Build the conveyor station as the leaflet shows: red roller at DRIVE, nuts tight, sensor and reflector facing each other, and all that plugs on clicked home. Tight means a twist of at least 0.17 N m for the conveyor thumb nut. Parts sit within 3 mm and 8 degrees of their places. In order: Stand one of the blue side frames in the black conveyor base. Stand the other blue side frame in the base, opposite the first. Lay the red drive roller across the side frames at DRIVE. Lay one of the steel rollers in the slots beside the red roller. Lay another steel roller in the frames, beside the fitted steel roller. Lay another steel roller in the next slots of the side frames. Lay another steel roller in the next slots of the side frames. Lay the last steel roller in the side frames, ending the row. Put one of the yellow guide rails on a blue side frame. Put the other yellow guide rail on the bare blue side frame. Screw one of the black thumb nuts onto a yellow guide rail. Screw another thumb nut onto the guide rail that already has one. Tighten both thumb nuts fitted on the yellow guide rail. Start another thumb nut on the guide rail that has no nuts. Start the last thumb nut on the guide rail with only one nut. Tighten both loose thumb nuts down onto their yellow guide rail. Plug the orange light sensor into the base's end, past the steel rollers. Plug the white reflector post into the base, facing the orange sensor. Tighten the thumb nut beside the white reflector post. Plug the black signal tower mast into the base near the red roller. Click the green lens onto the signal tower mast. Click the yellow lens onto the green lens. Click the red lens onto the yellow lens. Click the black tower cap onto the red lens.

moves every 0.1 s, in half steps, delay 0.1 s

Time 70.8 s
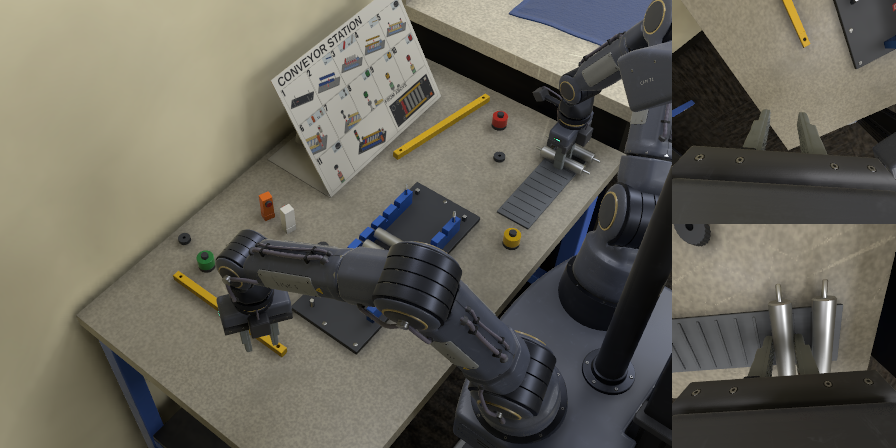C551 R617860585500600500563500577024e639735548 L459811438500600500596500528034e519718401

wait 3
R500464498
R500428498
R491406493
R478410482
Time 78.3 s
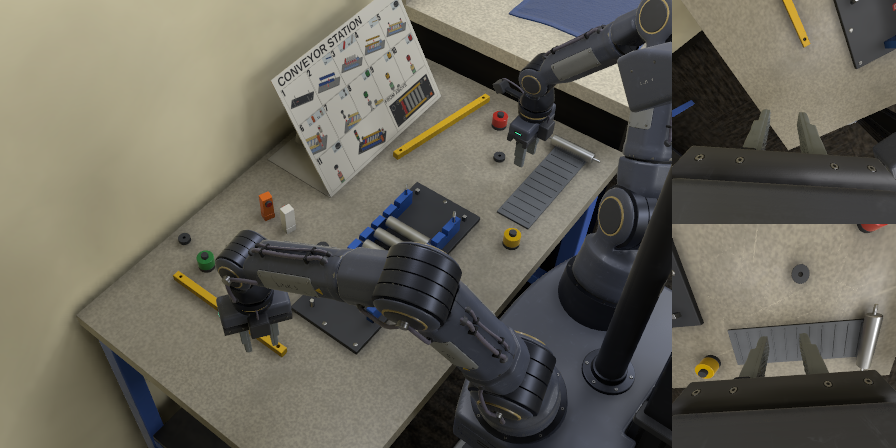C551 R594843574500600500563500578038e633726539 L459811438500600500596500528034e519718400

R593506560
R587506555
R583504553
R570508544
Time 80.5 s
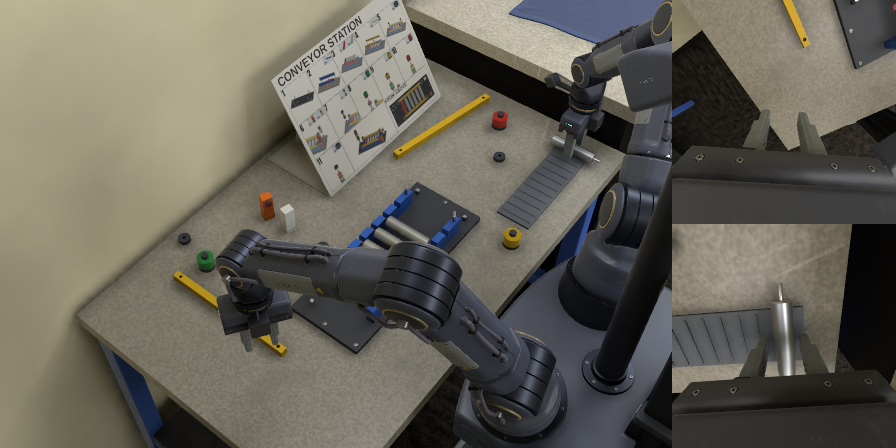C551 R624859593500600499562500578038e643738549 L459811438500600500596500528034e519719400

hold
R500498498
R500498498500500500462
hold
hold
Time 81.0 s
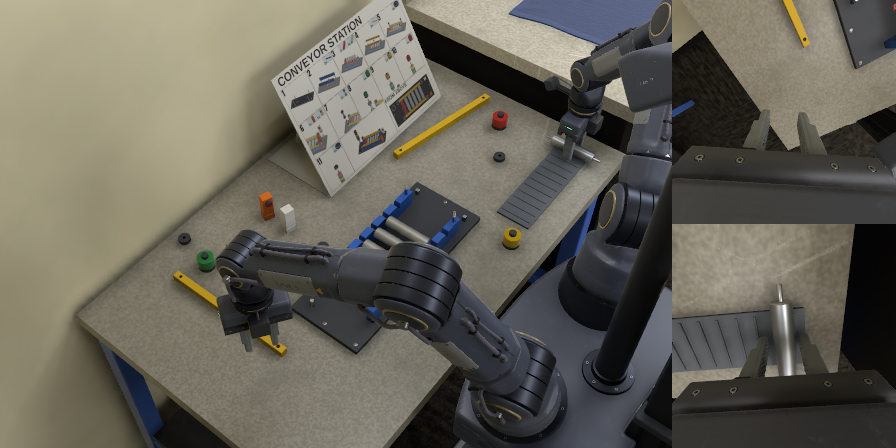C551 R624860593500600500563500578038e643739550 L459811438500600500596500528034e519719400

hold
hold
R500500498
hold
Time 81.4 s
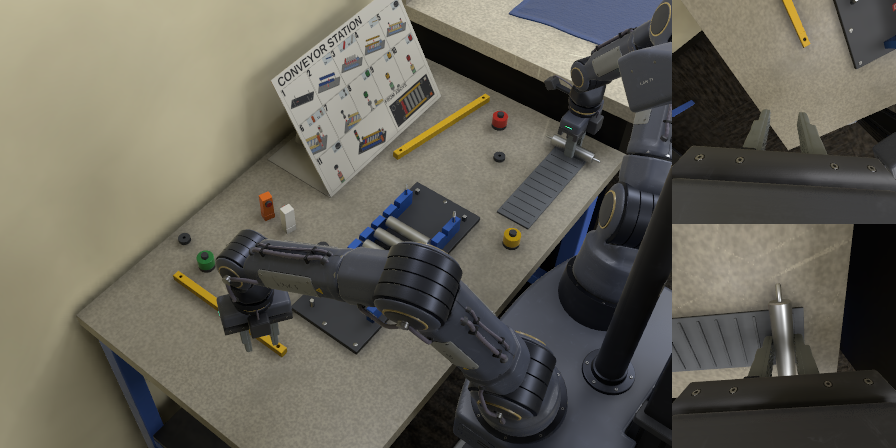C551 R624860593500600500563500578024e643739550 L459811438500600500596500528034e519719400

hold
R489470491
R474444482
R447444466
R421462448
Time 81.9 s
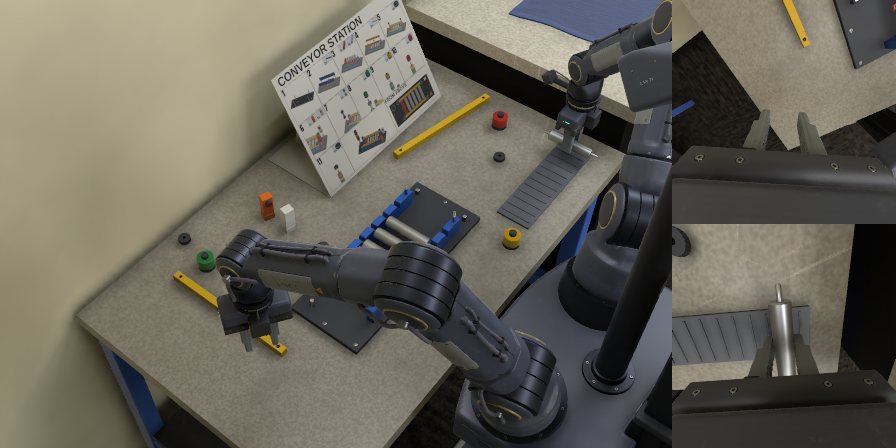C551 R620853591500600500563500578024e642735547 L459811438500600500596500528034e519719400

R411474441
R409478441e471482488
R407478440
R407478440
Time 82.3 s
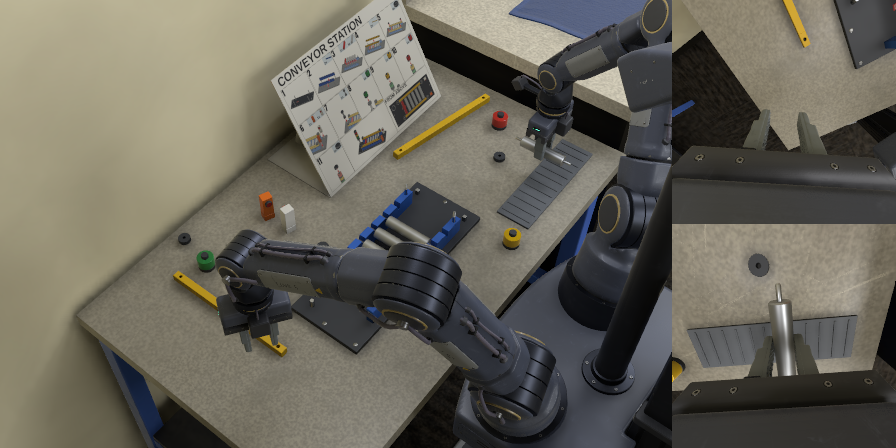C551 R601847579501600500563500577024e635729542 L459811438500600500596500528034e519719400

R405478440
R409480441
R407480440
R407480440
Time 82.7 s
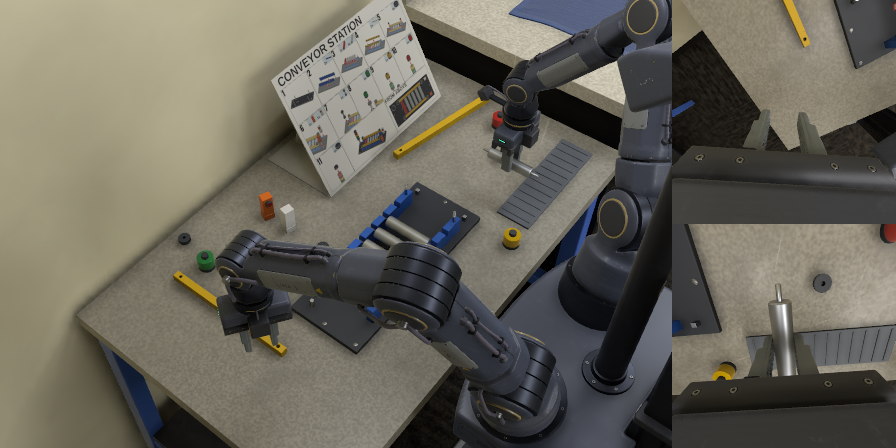C551 R581843567501600500563499577024e627726541 L459811438500600500596500528034e519718400

R409480441
R409480441
R407478440
R407478440e446510503
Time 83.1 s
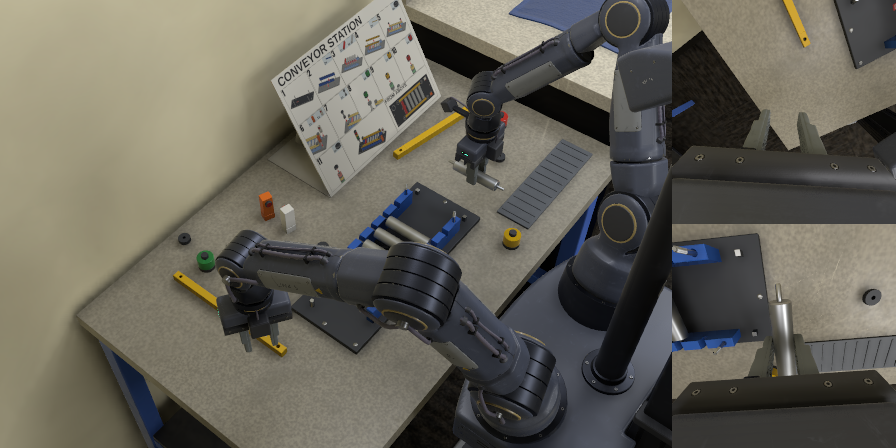C551 R561839555501600500563499577024e617726540 L459811438500600500596500528034e519718400

R407478440
R409484441
R413498445
R426514452
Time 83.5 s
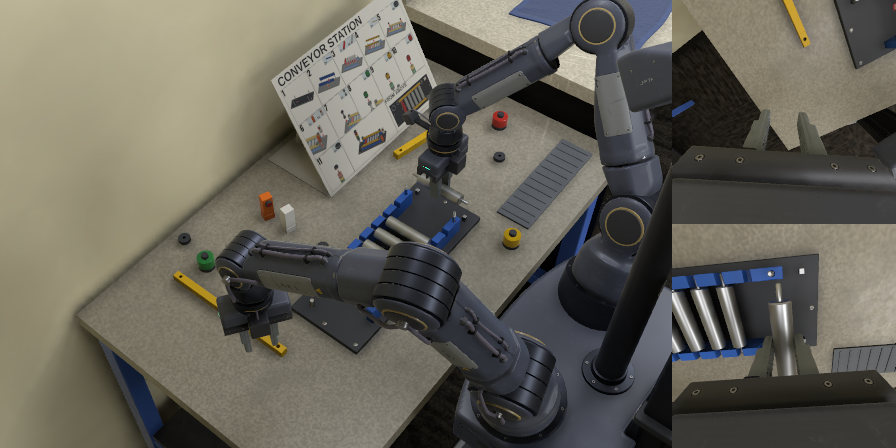C551 R541836542500600500563500577024e604728540 L459811438500600500596500528034e519718400

R457538471
R487550489
R502536500
hold
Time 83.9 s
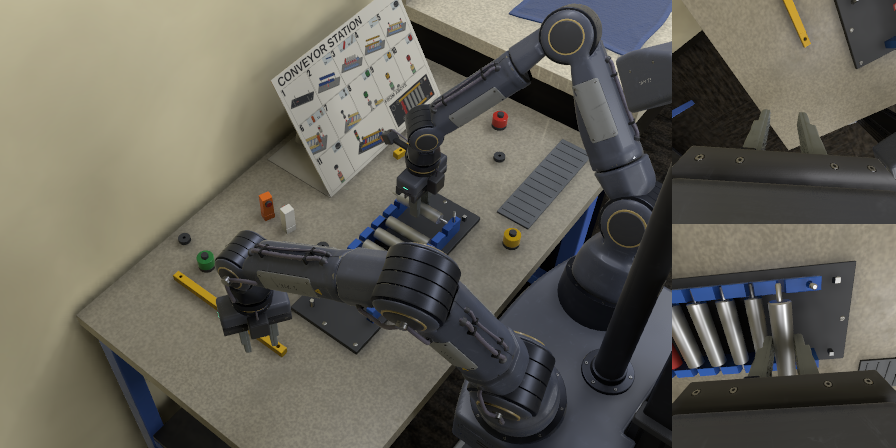C551 R533844537501600500563500578024e592733540 L459812438500600500596500528034e519718400

hold
R504498500
R502502500
R502520502
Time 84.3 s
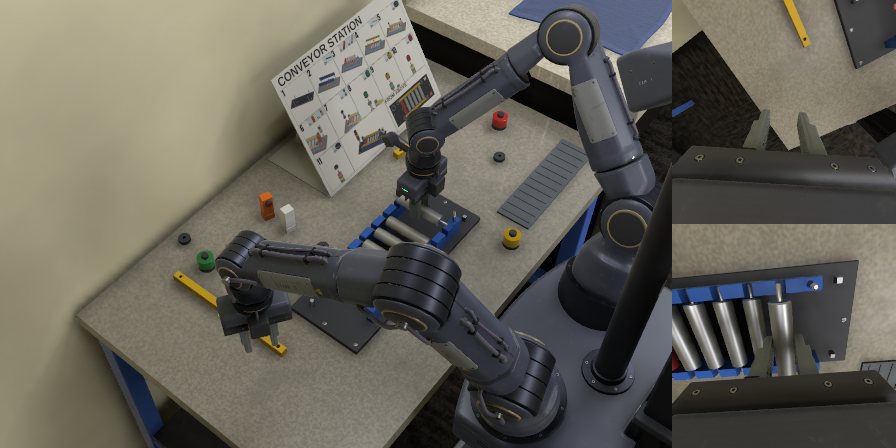C551 R533845537500600500563500578024e592734540 L459811438500600500596500528034e519718400

R504536502
R504534500
R502522500
R502518500
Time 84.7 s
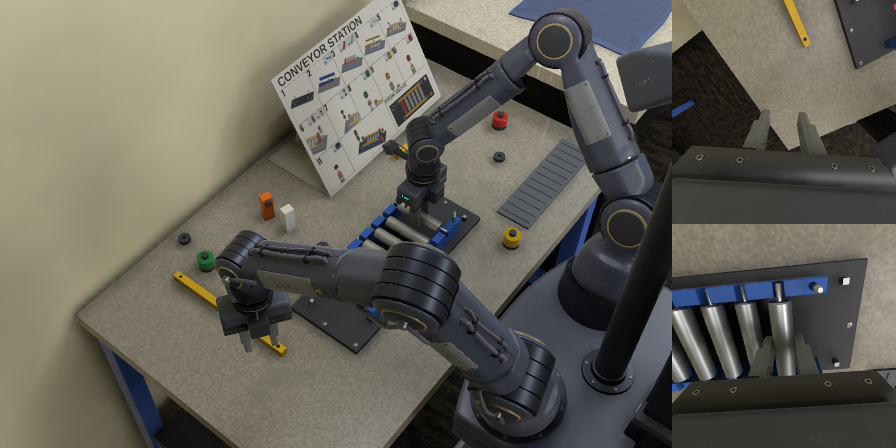C551 R533851537500600500563500577024e589737541 L459812438500600500596500528034e519718400

R502518500
R502512498
hold
hold
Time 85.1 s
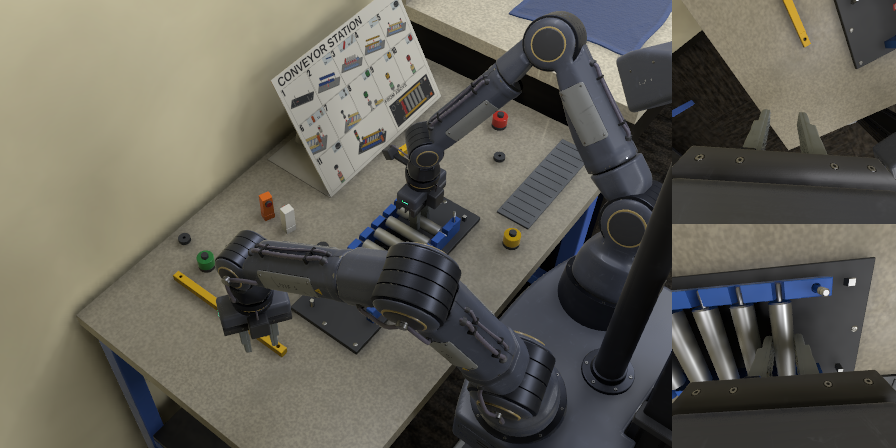C551 R533854537500600500563500578024e587738542 L459811438500600500596500528034e519718400

hold
hold
R502498500
hold
hold
R502500500500500500510
R502500500500500500508
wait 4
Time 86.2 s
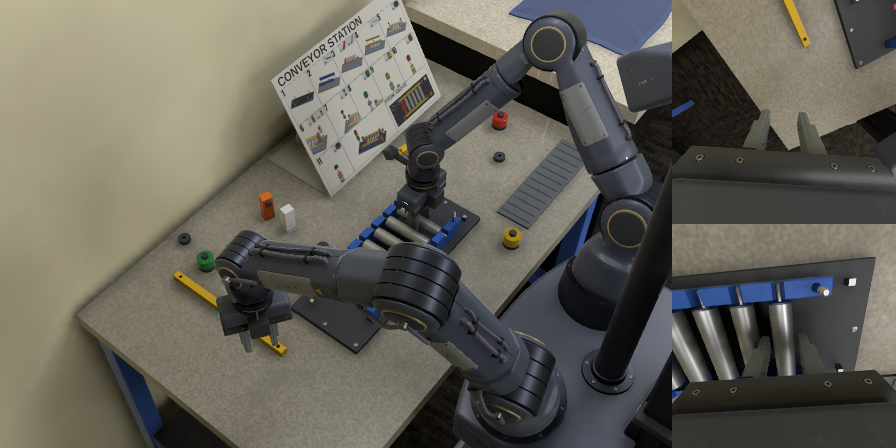C551 R533854537500600500563500578034e587739542 L459812438500600500596500528034e519718400

hold
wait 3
R502464502
R505432508500496500500
R511438533500482500500e547484510
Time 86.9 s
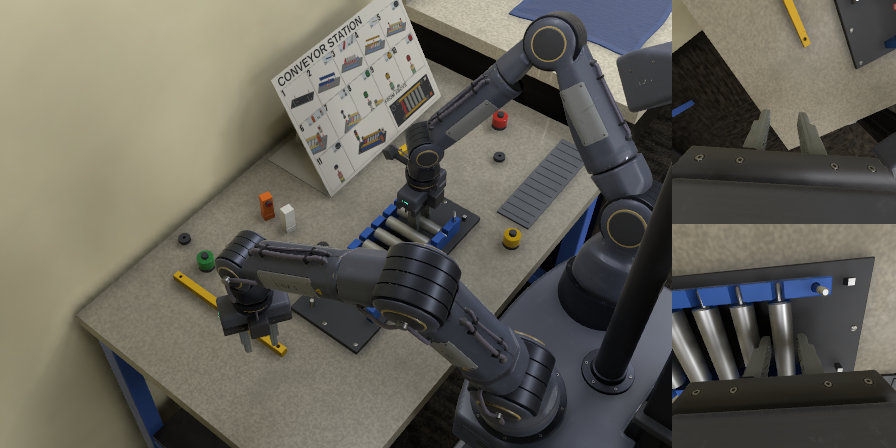C551 R533852538500600500563500578032e588737541 L459812438500600500596500528034e519718400

R517470561500470500508
R520494575500464500500
R519500577500462500500
R519502577500462500500
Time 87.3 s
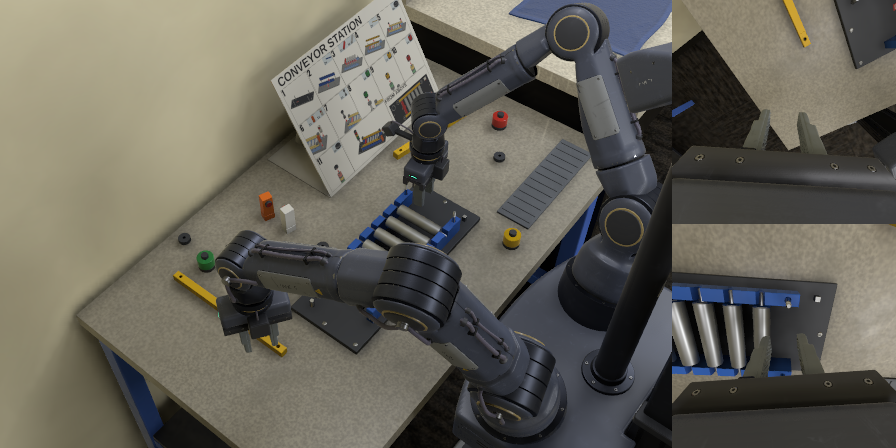C551 R536844548500600500548500588032e597736545 L459811438500600500596500528034e519719400

R521504579500462500500
R521504577500462500500
R521504577500462500500
R518504575500462500500
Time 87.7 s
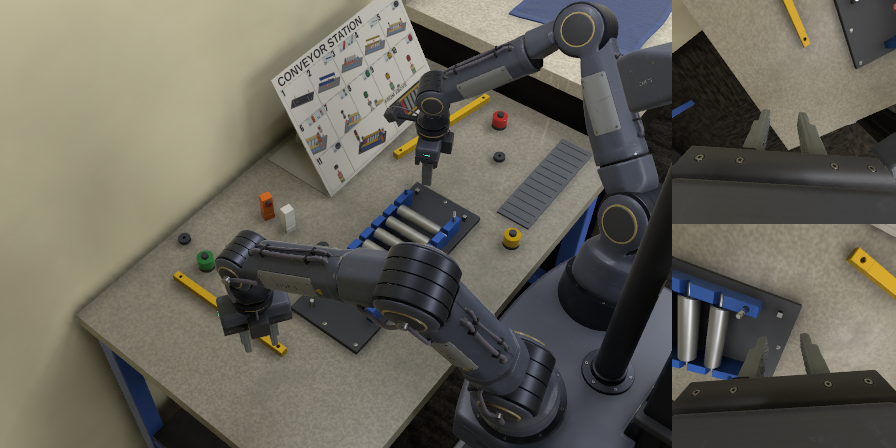C551 R539845565500600500521500598040e602741551 L459811438500600500596500528034e519719400

R518504575502462500500
R521502577502462502500
R519502577500460502500
R520504575500462500500e514540529
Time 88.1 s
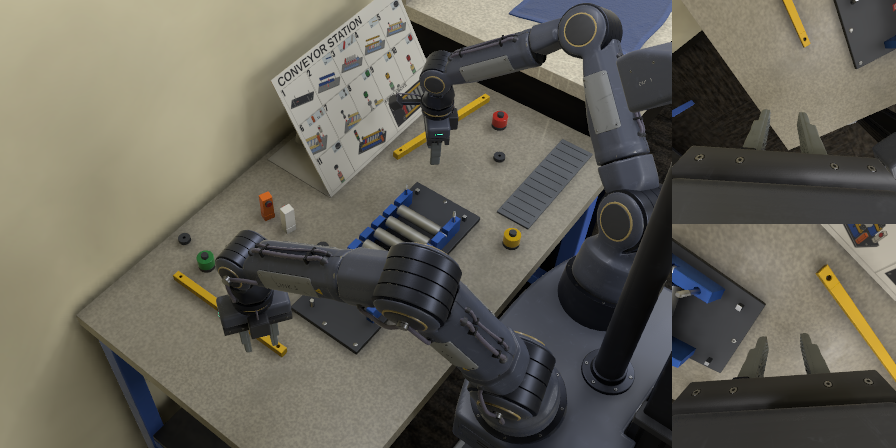C551 R543846581500600500493500600040e606747557 L459811438500600500596500528034e519719400

R518504575502462500500
R521504577502462500500
R519502577500462500500
R519504577500462500500
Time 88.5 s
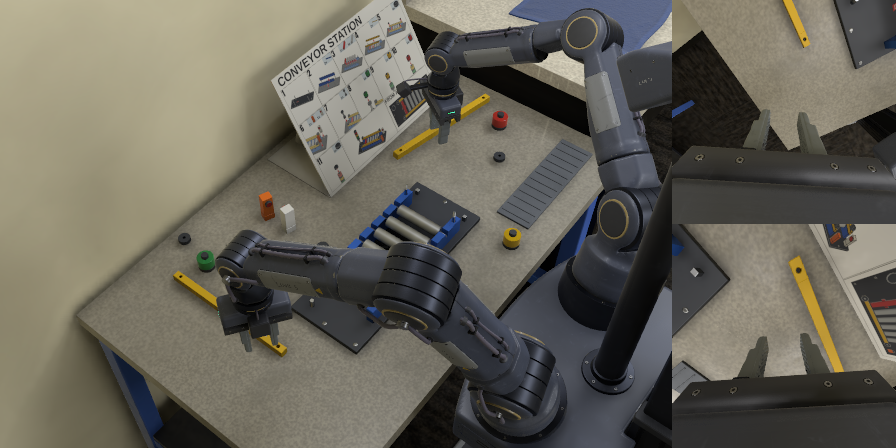C551 R547847597500600500466500594040e609754562 L459811438500600500596500528034e519718400

R518504573502462502500
R518508567502466502500
R515510555500472500500
R507508530500484500500
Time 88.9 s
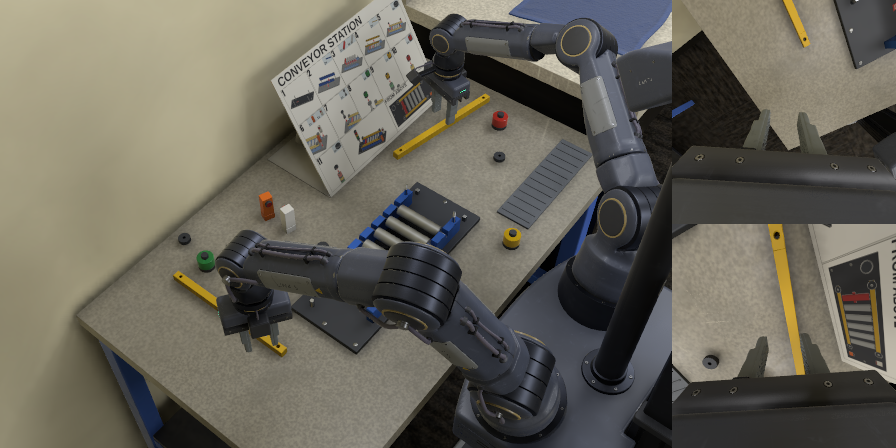C551 R551848613500600500442500582040e608763566 L459811438500600500596500528034e519718400

R503502510
hold
R502498498502500500500
hold
